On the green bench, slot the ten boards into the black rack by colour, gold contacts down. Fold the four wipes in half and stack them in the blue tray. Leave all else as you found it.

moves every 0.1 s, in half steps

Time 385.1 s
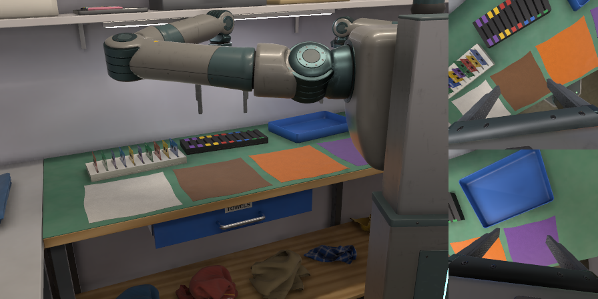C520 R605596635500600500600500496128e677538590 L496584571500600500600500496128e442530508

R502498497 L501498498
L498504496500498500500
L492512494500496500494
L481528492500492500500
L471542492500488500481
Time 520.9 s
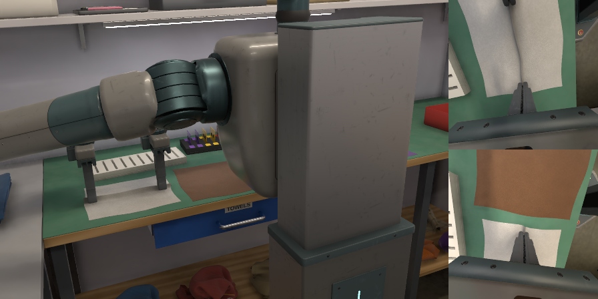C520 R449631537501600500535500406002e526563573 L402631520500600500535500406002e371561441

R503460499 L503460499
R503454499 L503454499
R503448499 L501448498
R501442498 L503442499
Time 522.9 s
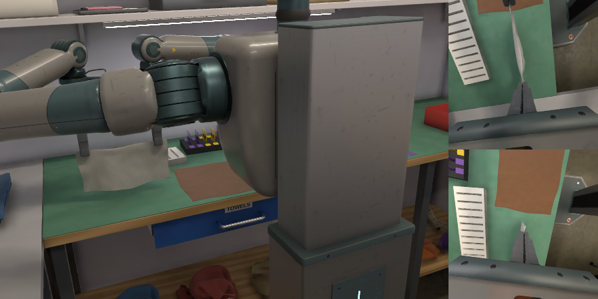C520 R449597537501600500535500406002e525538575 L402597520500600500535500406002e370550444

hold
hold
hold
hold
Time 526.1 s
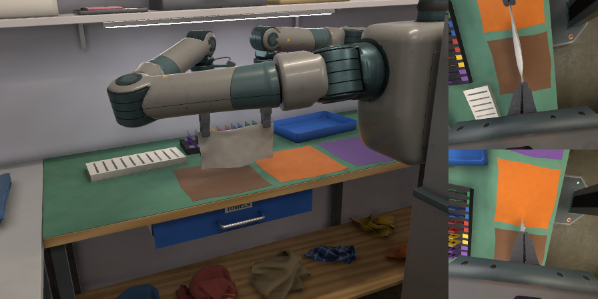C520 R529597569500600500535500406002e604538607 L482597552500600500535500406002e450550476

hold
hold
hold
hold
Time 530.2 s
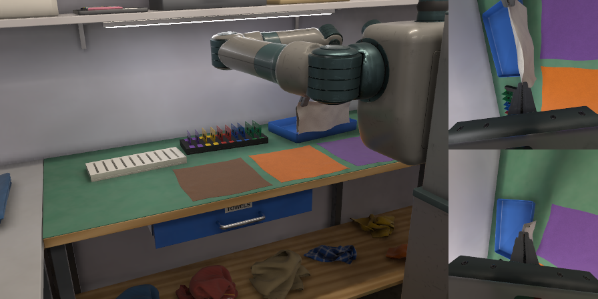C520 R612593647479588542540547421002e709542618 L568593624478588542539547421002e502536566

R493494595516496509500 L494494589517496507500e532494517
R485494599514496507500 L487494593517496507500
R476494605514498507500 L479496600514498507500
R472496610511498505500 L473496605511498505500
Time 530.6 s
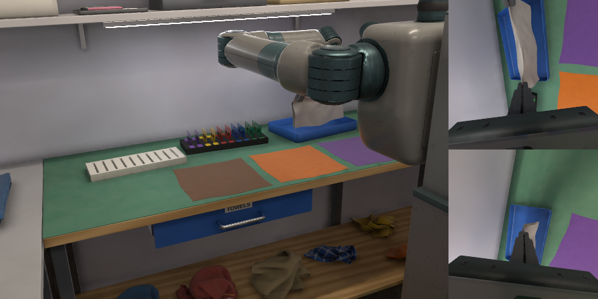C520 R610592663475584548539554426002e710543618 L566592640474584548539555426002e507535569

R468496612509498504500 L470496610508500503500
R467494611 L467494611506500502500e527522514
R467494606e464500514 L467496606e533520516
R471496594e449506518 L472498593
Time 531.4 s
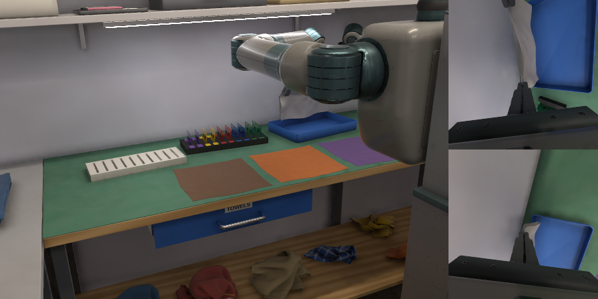C520 R601594693473582550539557428002e697544623 L558594669472582550538557428002e517538573

R490534522 L490536522
R494532513 L492534511
R497524505 L495526507
R497514501
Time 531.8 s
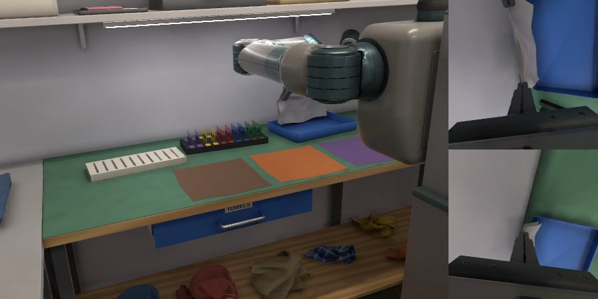C520 R600599695473582550539557428002e695547623 L557599672473582551538558428002e519542574

hold
hold
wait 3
R498496496 L498498496
L496498495
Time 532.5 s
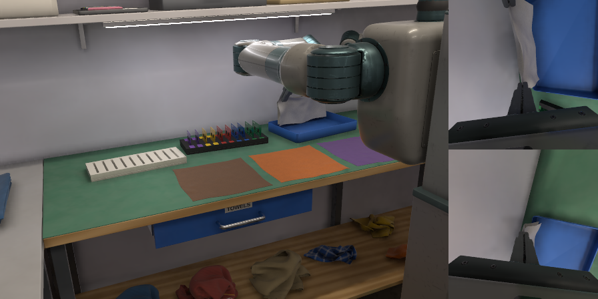C520 R600600695473582550539557428002e694547623 L557600672473582551538558428002e519542574

R496496495
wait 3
L499498497
hold
R499500497 L499502494
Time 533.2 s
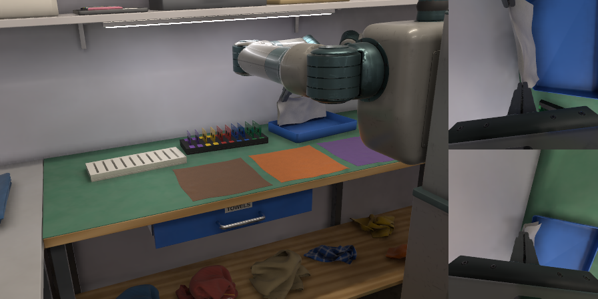C520 R600600695473582550539557428002e694547623 L556600672473582551538558428002e518543574

R499504494 L499506494
R498510492 L497512491
R499516487 L499516487
R501520484 L500520483
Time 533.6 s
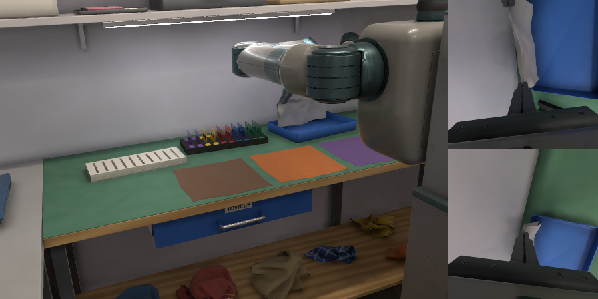C520 R600602694473582550539557428002e694548623 L556602670473582551538557428002e518544573

R505522479 L505522479
R507522476 L507522476
R511522474 L511520474
R512520472 L512520472
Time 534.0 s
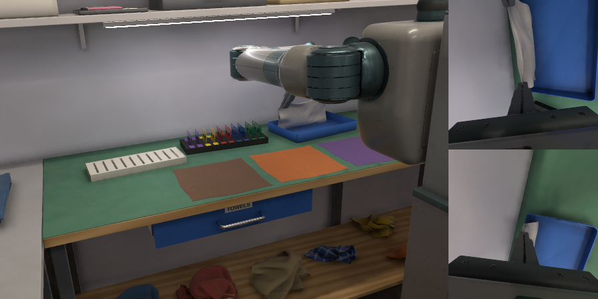C520 R601606691473582550539557428002e697550622 L558606667473582551538558428002e516546572

R512520472 L511520474
R511520474 L511522474
R511522474 L511522474
R512522476 L511522474
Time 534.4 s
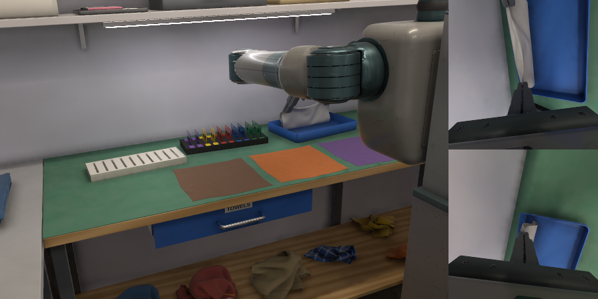C520 R603610687473582550539557428002e700552621 L560610663473582551538558428002e515549572

R512522476 L510522475
R510522475 L510522475e500508500
R511522474 L510522475e500508500
R513522475e515510493 L512522476e501514498
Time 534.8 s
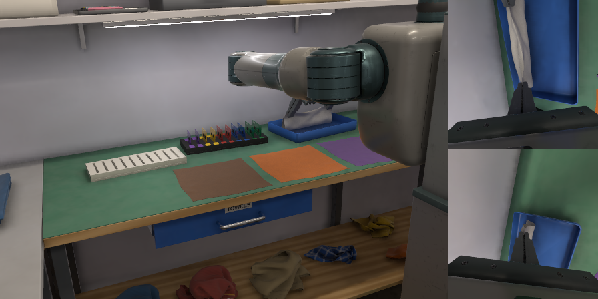C520 R605614683473582550539557428002e703555620 L562614660473582551538558428002e515550572

R513520475 L513522475e501516498
R510522475 L511524474
R510524475 L511524474
R512524476 L510522475
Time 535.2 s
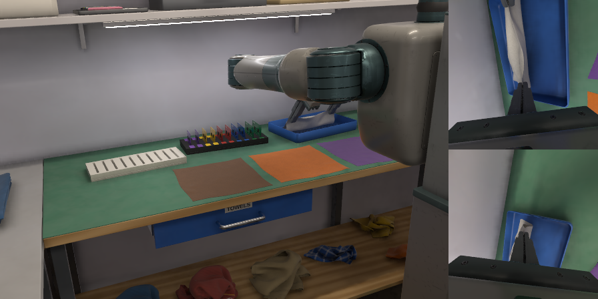C520 R607618680473582550539557428002e705556619 L564618656473582551538558428002e514553571

R513522475 L512522476
R511522474 L512522476
R510522475 L510524475
R510522475 L510524475
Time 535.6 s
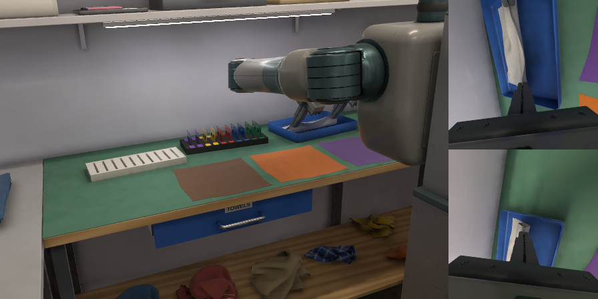C520 R609622676473582550539557428002e708558617 L566622652473582551538558428002e514555571

R510522475 L510524475
R512522476 L510522475
R512520476 L512522476
R510520478 L512520476
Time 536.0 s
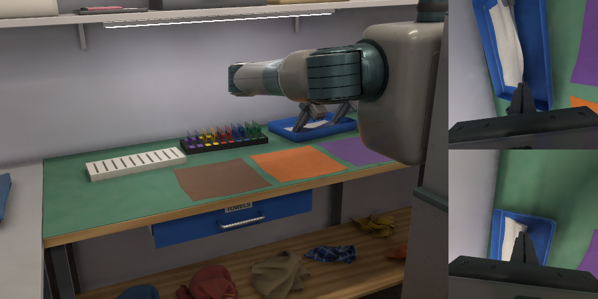C520 R611626672473582550539557428002e710560616 L567626649473582551538558428002e514558570

R508516481 L509516480
R506512485 L506510485
L502506490
R502502494
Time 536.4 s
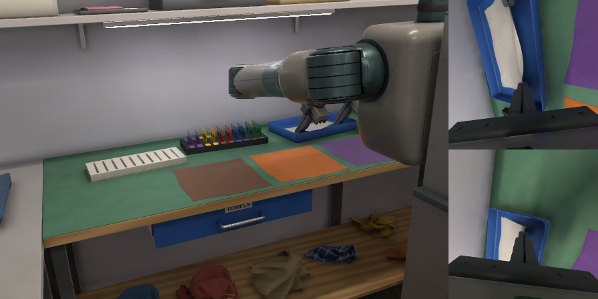C520 R612628670473582550539557428002e712562615 L569628647473582551538558428002e514560570

hold
hold
hold
R499496497500500500514 L499498497500500500514
hold
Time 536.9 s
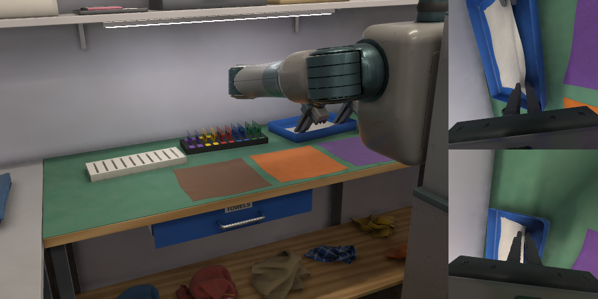C520 R612628670473582550539557428016e712562615 L568628646473582550538557428016e514560570

hold
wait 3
R501494496 L501494496
R500490493 L502490494
R504482488 L505482489
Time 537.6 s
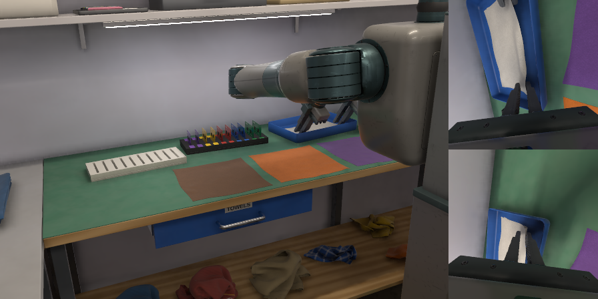C520 R613627670473582550539557428016e712562615 L569628646473582550538557428016e514560570

R507474483 L507474483
R512464476 L510462475
R513454470e518476495 L513454470
R516442463e521468495 L518442464
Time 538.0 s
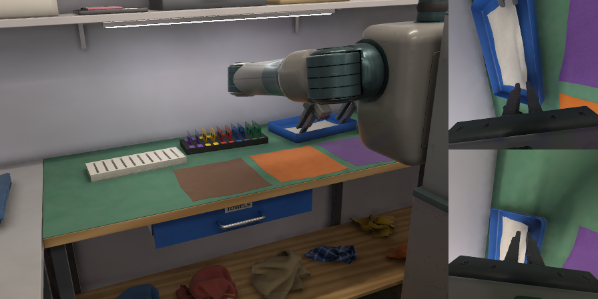C520 R614623667473582550539557428016e715559614 L570623643473582551538558428016e514558570

R520434458 L520436458
R519434452 L518434454
R512436448 L514436449
R500446444500500500500 L500444444
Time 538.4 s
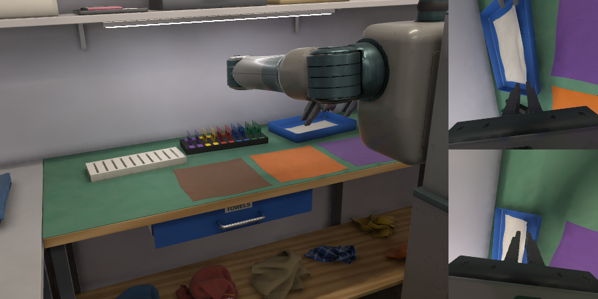C520 R617612660473582550539557428016e719554612 L574613636473582551538558428016e513552571

R489456439 L489458439
R474470433 L474470433e463484484
R461482427 L461482427e453490477
R449490419498500499500 L449492419498500499500e440494468
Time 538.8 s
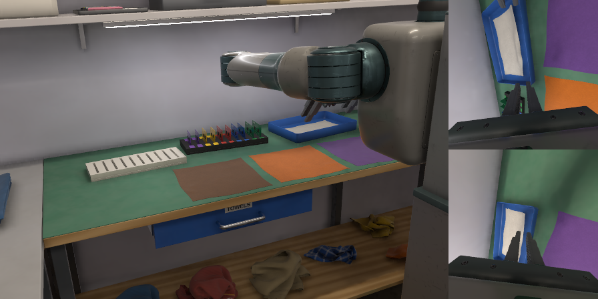C520 R614607650473582550539557428016e717552614 L571607626473582551538558428016e508549568

R441496410497502498500 L440498412497500498500
R435498404493502495500 L434500406492500497500
R433500400492502494505 L431500403491502496505
R433500400489502495500e390506536 L429500402487502494500
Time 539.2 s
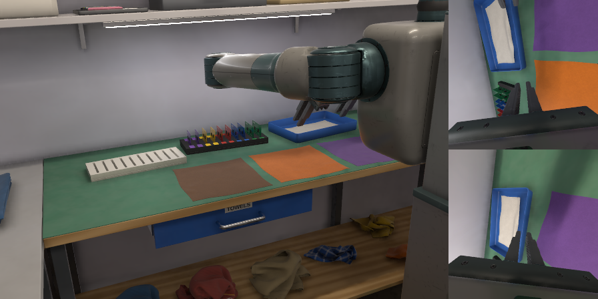C520 R606607637474583549539555426016e704554619 L562607614474583550539556427016e495549561

R433500400487504494503e386500535 L428502404485502494507
R430500400484504491500 L426502407483502493500
R426502403482504490503 L423504408481504492503
R424504406481504489500 L420504412481504492500
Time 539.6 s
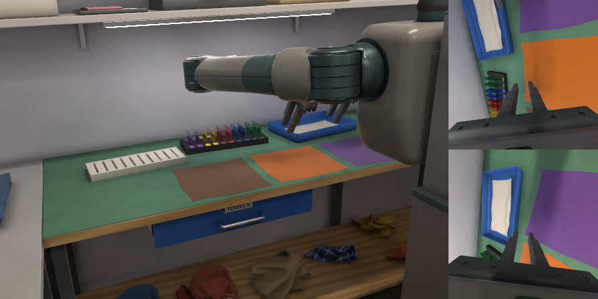C520 R593607619479588542540547421027e685554624 L549608597479588542539547421028e481549549

R420506408481504489503e364500513 L418506414480504491503
R419506410480504491500e366476507 L415506419480504491500
R417508413478504490504e368472501 L413508422478504490504
R415508419478506490500 L408510426478506490500
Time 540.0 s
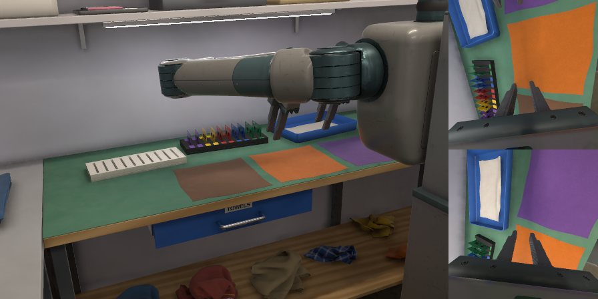C520 R580608605485594532540535415034e662552626 L535609584485593533540536416035e467548531

R411510421478506490503 L405510429475506490503
R408512426477506491500e383494482 L404510435477506491500e438488372
R405514429477504491503e388482478 L402512437477504491503e449488377
R405514434479504492500e393486475 L402514442479504492500e459486384
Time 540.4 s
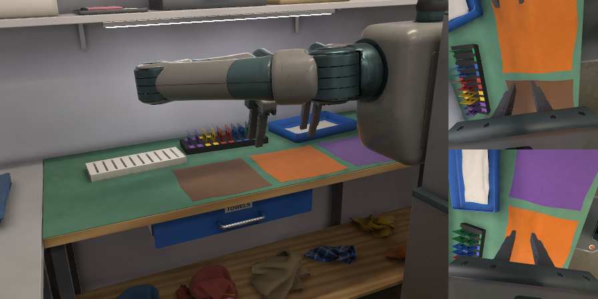C520 R565611593492598520539522410040e642550623 L519611573491597521538523410041e456547510

R405516437480504494503 L401514443479504492503
R404516438480504494500 L398514446481504492500
R403516440482504495504 L397514448481504492504
R400516440483504496500 L398516446483504493500
